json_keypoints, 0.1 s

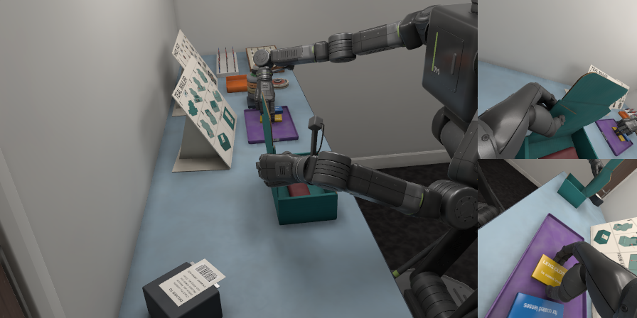R 510 -443 918, 0 0 -100, 10 100 0, 49, tips 15 13 124, 24 77 125, 7 77 125, -9 40 58, -21 40 53. L 558 177 1080, -1 -93 -37, -100 -1 3, 1, tips 17 -36 122, 20 -52 125, 5 -52 123, -11 -53 119, -28 -54 108. Base. Camera 636 1140 1617, 1 -88 -48, -100 4 -8
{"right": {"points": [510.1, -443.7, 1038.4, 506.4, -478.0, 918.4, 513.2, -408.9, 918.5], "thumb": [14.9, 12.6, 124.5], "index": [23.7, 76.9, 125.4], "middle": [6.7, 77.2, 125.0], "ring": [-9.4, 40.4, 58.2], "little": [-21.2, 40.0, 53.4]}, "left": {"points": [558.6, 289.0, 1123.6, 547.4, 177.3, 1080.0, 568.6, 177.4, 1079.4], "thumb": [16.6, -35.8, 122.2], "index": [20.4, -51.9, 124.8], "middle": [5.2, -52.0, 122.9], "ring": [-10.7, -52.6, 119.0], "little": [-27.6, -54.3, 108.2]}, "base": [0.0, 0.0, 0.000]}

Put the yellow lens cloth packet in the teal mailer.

{"right": {"points": [510.5, -444.0, 1037.0, 507.3, -471.0, 917.0, 512.7, -416.8, 917.0], "thumb": [15.9, 30.4, 122.4], "index": [22.7, 67.2, 124.2], "middle": [6.5, 68.6, 123.0], "ring": [-9.5, 41.2, 56.6], "little": [-21.0, 40.6, 52.5]}, "left": {"points": [558.6, 286.9, 1118.2, 547.5, 175.4, 1074.1, 567.5, 175.5, 1073.4], "thumb": [13.5, -64.3, 108.6], "index": [18.6, -29.9, 112.8], "middle": [4.9, -38.9, 114.8], "ring": [-10.5, -49.3, 117.6], "little": [-27.6, -54.1, 108.1]}, "base": [0.0, -0.2, 0.000]}
